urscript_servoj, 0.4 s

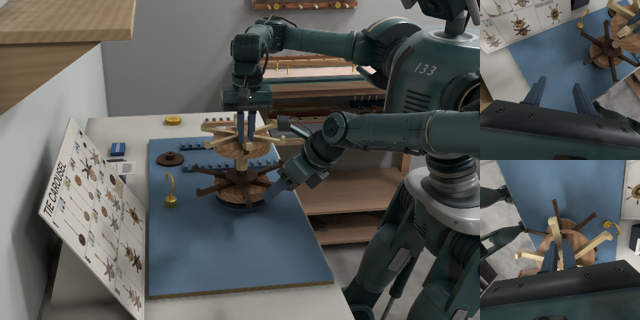R joints 94 32 -84 100 -86 98 -16, 453 -111 214, 1 0 -100, 99 -10 1, 11. L joints 120 53 -125 127 -103 36 33, 446 113 196, 43 -47 -78, -74 -67 -1, 52. Torso joints 443. Base. Camera 759 1068 756, -22 -87 -44, -97 24 1
servoj([1.6425, 0.5654, -1.4624, 1.7411, -1.4926, 1.7067, -0.2864]) # right
rq_move(230) # right
servoj([2.0917, 0.9220, -2.1744, 2.2177, -1.7959, 0.6330, 0.5703]) # left
rq_move(133) # left
set_torso([0.443])
set_base([0.000, 0.000, 0.0000])

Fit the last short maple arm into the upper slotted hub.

servoj([1.6223, 0.5716, -1.4693, 1.7458, -1.5038, 1.6900, -0.2985]) # right
rq_move(255) # right
set_base([0.000, 0.000, 0.0001])
